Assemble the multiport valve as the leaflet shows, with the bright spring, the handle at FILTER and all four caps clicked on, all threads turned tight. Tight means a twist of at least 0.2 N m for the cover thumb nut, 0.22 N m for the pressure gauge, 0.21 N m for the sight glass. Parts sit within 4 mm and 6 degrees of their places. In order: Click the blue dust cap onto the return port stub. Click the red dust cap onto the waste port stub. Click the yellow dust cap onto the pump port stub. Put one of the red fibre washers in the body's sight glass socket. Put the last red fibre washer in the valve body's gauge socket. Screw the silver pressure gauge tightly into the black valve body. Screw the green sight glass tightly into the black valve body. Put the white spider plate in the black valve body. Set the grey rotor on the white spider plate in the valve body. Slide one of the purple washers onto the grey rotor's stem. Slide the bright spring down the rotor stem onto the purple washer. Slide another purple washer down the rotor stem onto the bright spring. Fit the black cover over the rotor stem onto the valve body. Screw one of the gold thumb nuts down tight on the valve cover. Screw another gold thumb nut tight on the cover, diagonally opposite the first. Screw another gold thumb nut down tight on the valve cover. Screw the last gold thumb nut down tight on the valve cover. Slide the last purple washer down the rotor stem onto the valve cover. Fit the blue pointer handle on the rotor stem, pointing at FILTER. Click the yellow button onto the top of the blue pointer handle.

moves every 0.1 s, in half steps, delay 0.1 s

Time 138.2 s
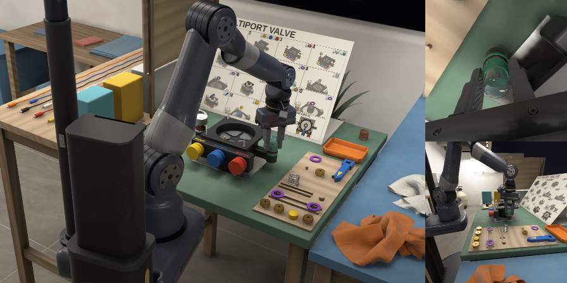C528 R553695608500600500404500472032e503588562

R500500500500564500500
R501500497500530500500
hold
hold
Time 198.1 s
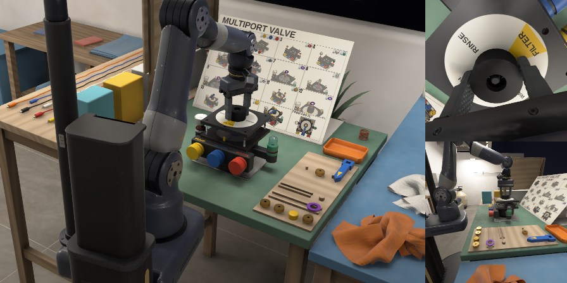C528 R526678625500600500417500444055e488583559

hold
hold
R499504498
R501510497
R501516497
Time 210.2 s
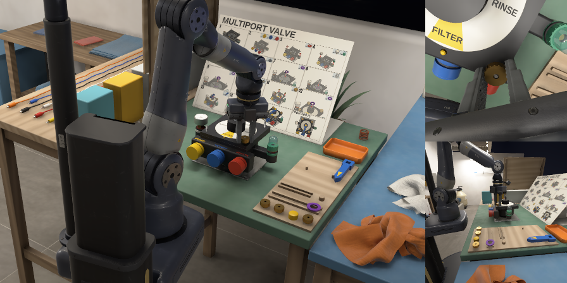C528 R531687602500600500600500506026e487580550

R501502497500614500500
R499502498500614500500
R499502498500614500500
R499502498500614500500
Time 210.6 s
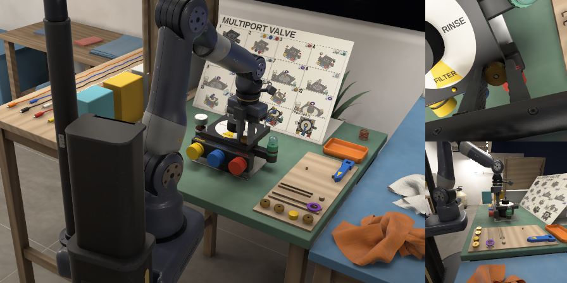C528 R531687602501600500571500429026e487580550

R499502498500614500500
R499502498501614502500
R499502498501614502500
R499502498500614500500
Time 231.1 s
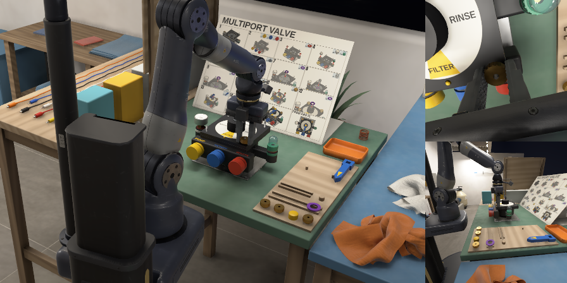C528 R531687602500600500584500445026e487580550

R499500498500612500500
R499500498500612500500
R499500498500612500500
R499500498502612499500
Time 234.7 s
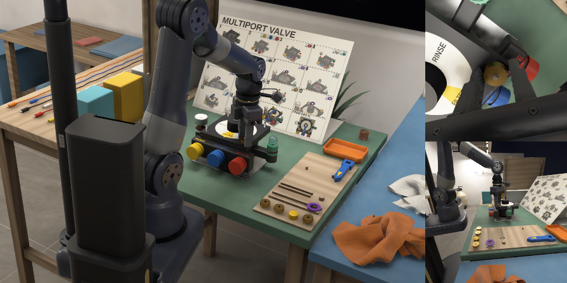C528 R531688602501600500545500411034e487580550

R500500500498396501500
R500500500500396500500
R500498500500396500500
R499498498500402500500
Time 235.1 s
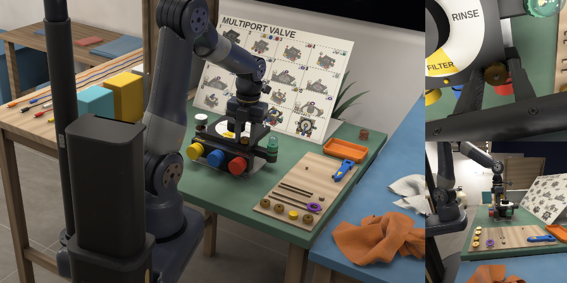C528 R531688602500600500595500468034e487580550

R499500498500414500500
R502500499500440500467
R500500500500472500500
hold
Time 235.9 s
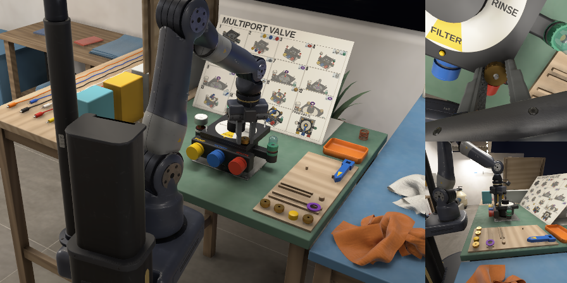C528 R531688602500600500600500509026e487580550

R500500500500604500500
R500500500500604500500
R500500500500604500500
R502500499500604500500
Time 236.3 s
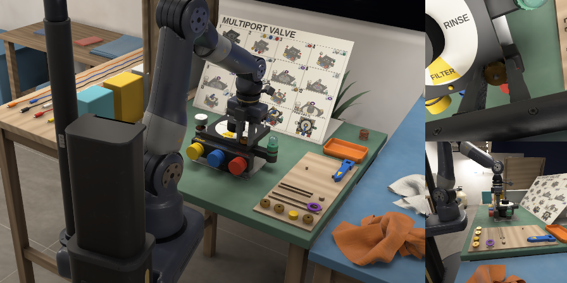C528 R531688602500600500577500436026e487580550

R502500499500604500500
R502500499500604500500
R502500499500606500500
R501500497500606500500
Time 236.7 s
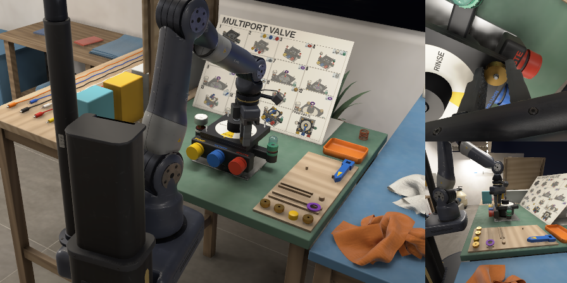C528 R531688602500600500509500400026e487580550

R501500497500604500500
R501500497500604500500
R501500497500606500500
R501500497500608500500
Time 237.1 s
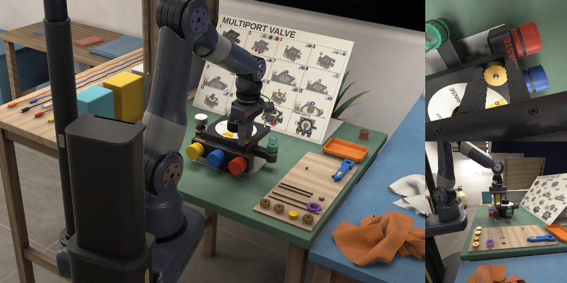C528 R531688602500600500437500423026e487580550

R499500498500608500500
R500500500501600497500
R500500500500586500500
R500500500500562500500
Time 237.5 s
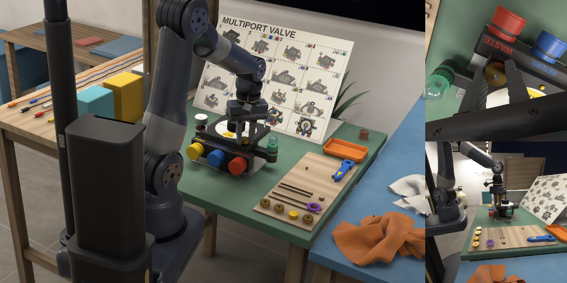C528 R531688602500600500401500487025e487580550

R500500500500532500500
hold
hold
R499500498500502500510
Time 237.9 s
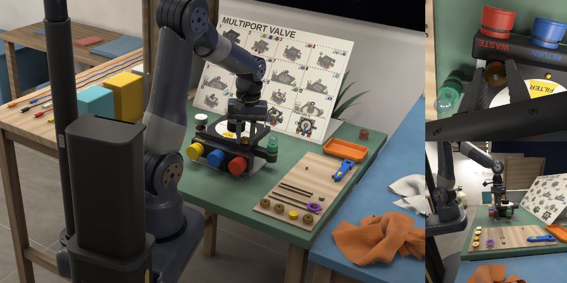C528 R531688602500600500400500506026e488580550

hold
R502498499
R502498499
R500498500
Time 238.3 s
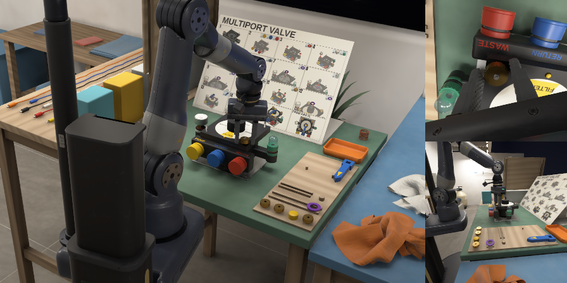C528 R531688602500600500400500507036e488580550

R499490498
R499478498
R500466500
R500462500500498500500
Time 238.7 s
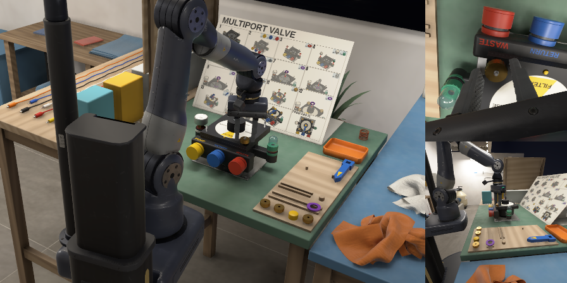C528 R531685602500600500400500507036e487580549

R500470500
R501482497
R502490499
hold
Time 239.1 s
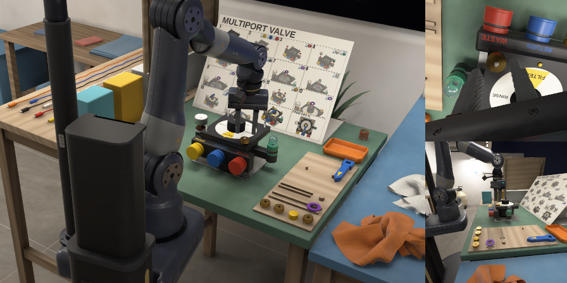C528 R531679602500600500400500506036e484579547

hold
hold
R505506483500492500507
R510512464500482500500
R520520437500468500500
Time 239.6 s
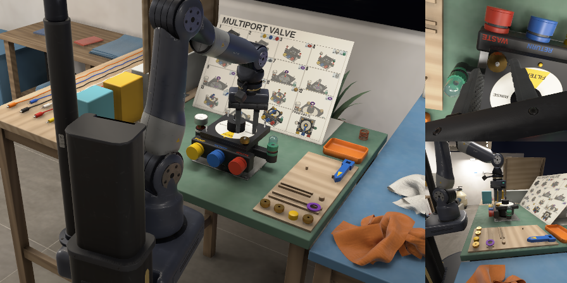C528 R532679601500600500400500504036e484579546

R528528413500454500500
R533534394500444500500
R534538389500440500500
R533542394500440500500
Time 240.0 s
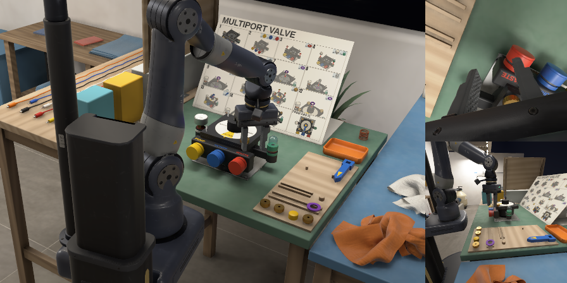C528 R537685583500600500404500472043e483578541

R532542401499444498500
R525540418497454499500
R518536440497464499500
R512530464499474498500
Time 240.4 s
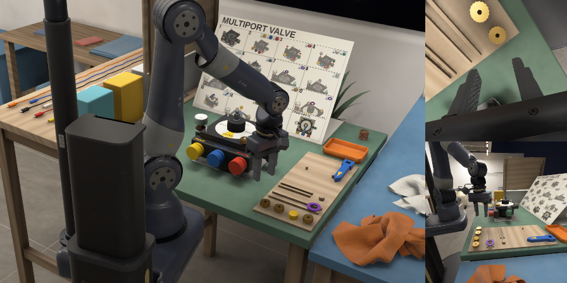C528 R543694563500600500423500437043e487579539

R504522482500486500500
R502512495498494501500
hold
hold
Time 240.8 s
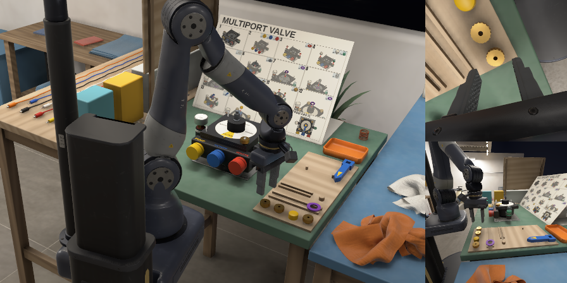C528 R544699558500600500432500427043e491579539

hold
R500510500500500500495
R500524500
R500536500
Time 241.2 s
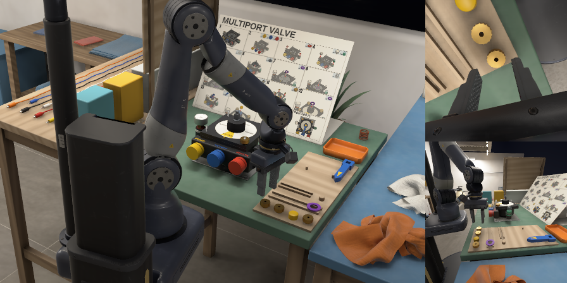C528 R545701558500600500432500427038e491580539

R500542500
R498540501
R500530500
R500522500
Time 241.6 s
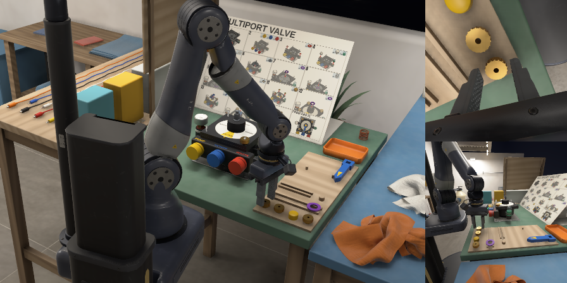C528 R545709558500600500432500427038e499582542

R499516498
hold
hold
R500500500500500500493
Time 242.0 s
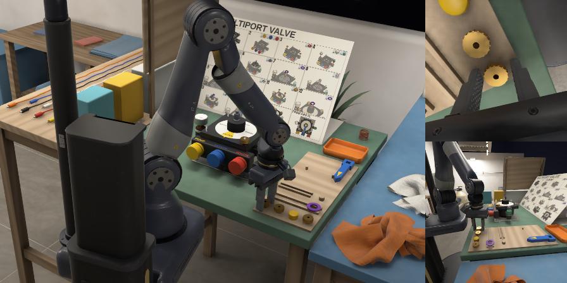C528 R545712558500600500432500427038e502583543

hold
hold
R500498500500500500493
hold
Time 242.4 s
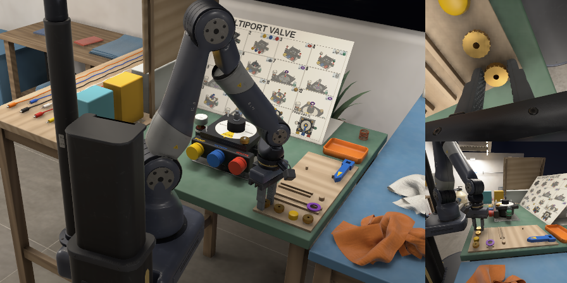C528 R545712558500600500432500427027e502583543

R500500500502500499493
hold
hold
hold
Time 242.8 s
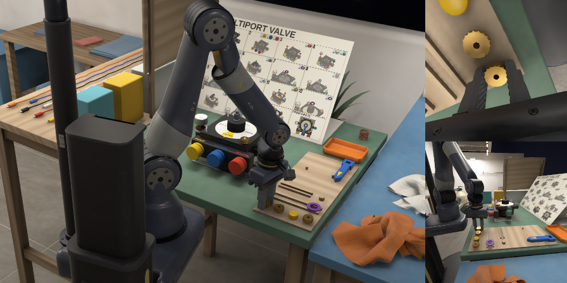C528 R545712558500600501432500427026e502583543

hold
R500482500
R498462501500498500500
R498434505499480498500
R497410510498458501500
R494402524498438501500
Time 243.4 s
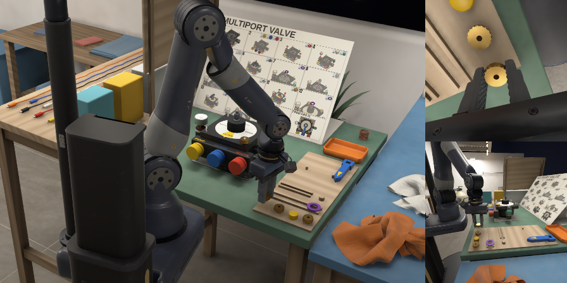C528 R544704558501600500436501423026e494580541

R490408536500424500500
R486424548500414500500
R484448555501412502500
R484466559501412502500
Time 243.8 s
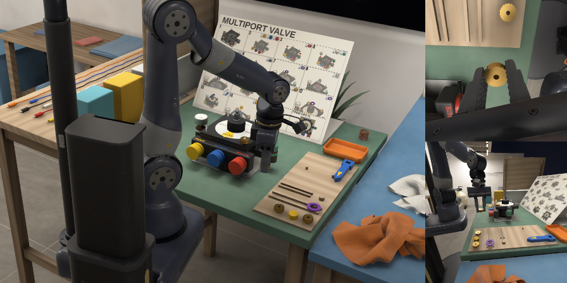C528 R542685565501600500486500401026e480578537

R484476561501414502500
R481482565500412500500
R481484565500414500500
R483484564500414500500
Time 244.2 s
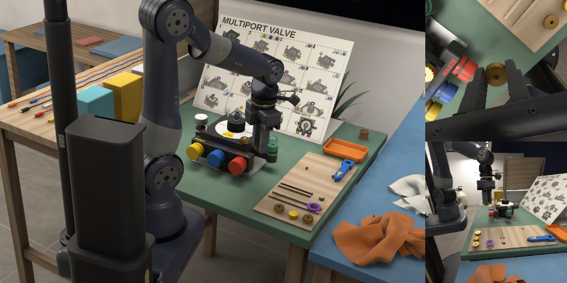C528 R539679579500600500551499414026e479578538

R483484564501412502500
R481484565501412502500
R481482565500412500500
R480482563500412500500
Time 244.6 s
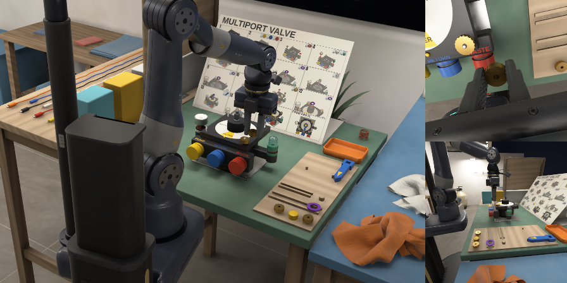C528 R535675593500600500593500463026e482578542

R482484562503414501500
R483484564503414501500
R481482565500412500500
R480484563500412500500
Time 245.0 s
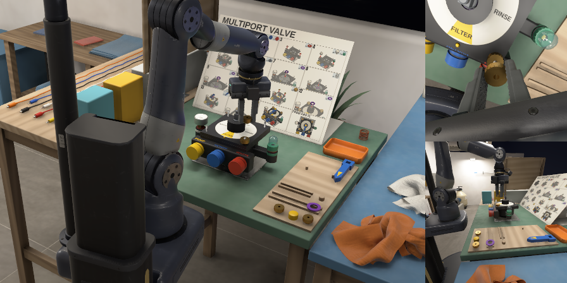C528 R531671607500600500596500528026e484579547

R482484562500412500500
R482484562500414500500
R481484565501414502500
R482484562501412502500
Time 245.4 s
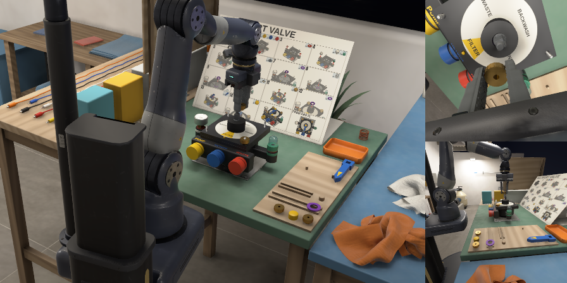C528 R527668621501600499558500581026e486581554

R482484562502412499500
R482488562502412499500
R483494557501414502500
R483506553501412502500
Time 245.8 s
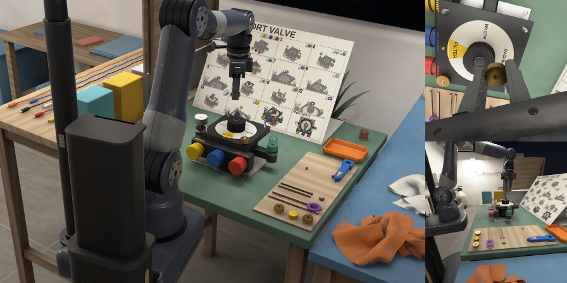C528 R524665635501600499496501600026e488584563

R486522548502414499500
R490540536502422499500
R492552524500434500500
R496550512500454500500
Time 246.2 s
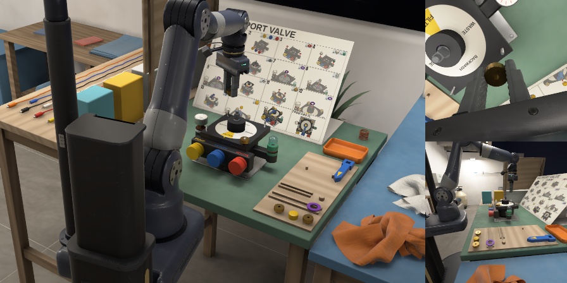C528 R521669646500600500437500578026e489588572

R500544504502472499500
R500532500502486499500
R499522498
R501510497
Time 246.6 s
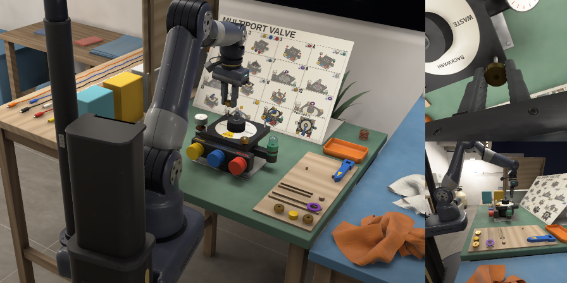C528 R520679648501600500420500560026e491590576

R501502497
hold
hold
R499506498
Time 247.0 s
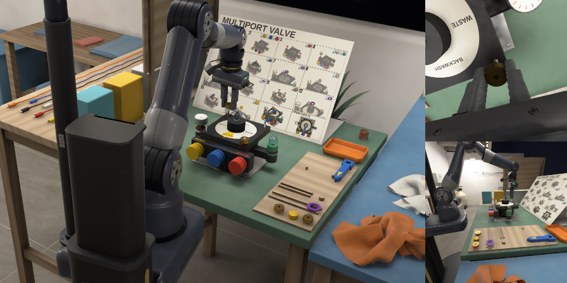C528 R520681648501600500420501560026e491590576

R499514498501500502500
R501520497
R500520496
R499518498
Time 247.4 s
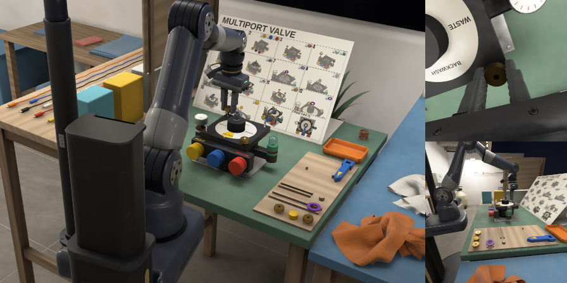C528 R520684647500600500420500560026e491591577

R499512498
hold
R500502500
hold
hold
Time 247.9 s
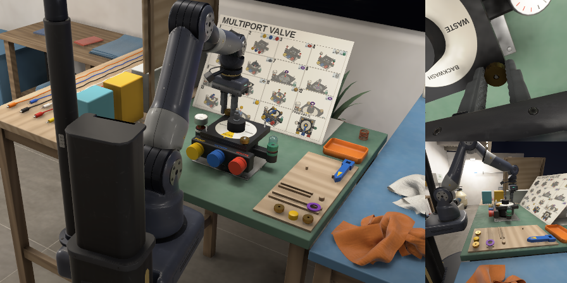C528 R520686647500600500420500560026e492591578

R499502498500548500490
R499502498500594500500
R499502498500610500500
R499502498500614500500
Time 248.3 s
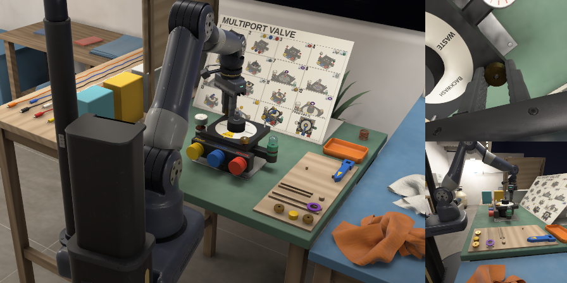C528 R520686647500600500453500588025e492591578

R499502498500614500500
R499502498498614501500
R499502498498614501500
R499502498500612500500
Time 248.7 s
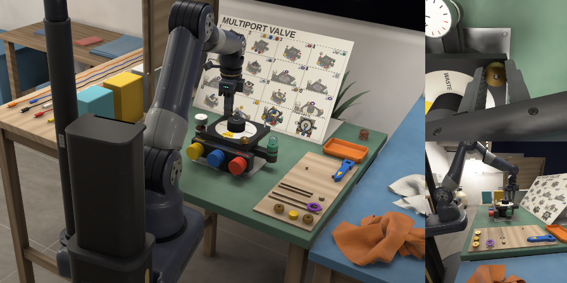C528 R520687648500600500535500594025e492592578

R499502498500614500500
R499502498500612500500
R501502497500614500500
R501502497500614500500
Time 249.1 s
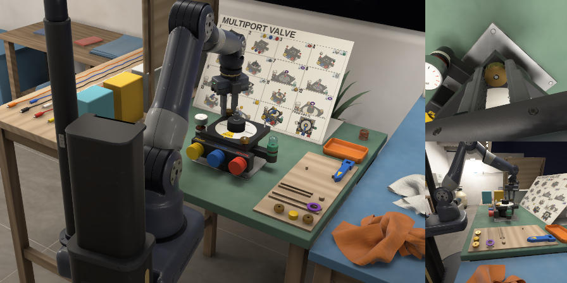C528 R520687648500600500593500536025e492592578

R501502497500614500500
R499502498500614500500
R499502498500612500500
R499502498500614500500
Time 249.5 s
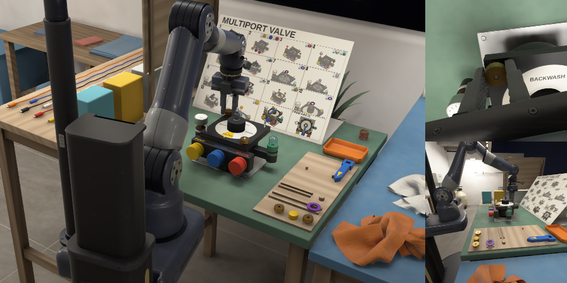C528 R521687648500600500588500453025e492592578

R499502498500612500500
R499502498500612500500
R499502498500614500500
R499502498500614500500
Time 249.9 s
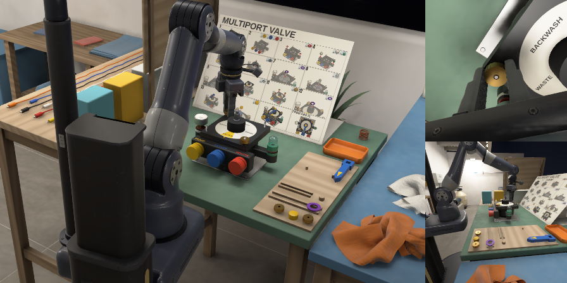C528 R521687648500600500524500403025e492592578

R499502498500612500500
R499502498500614500500
R499502498500614500500
R499502498500614500500
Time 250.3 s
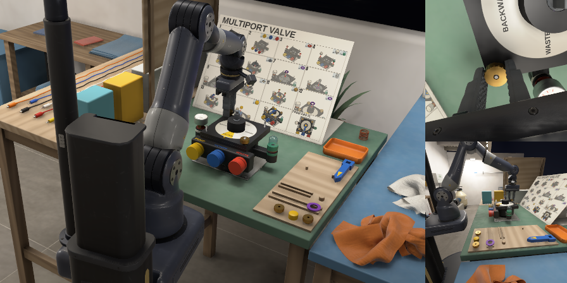C528 R521687647500600500443500418025e492592578

R499502498500614500500
R499502498500612500500
R499502498500598500500
R499502498500580500500
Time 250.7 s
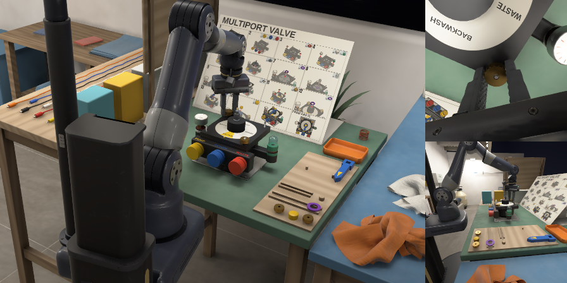C528 R520687647500600500401500485025e492592578

R499502498500550500500
hold
hold
hold
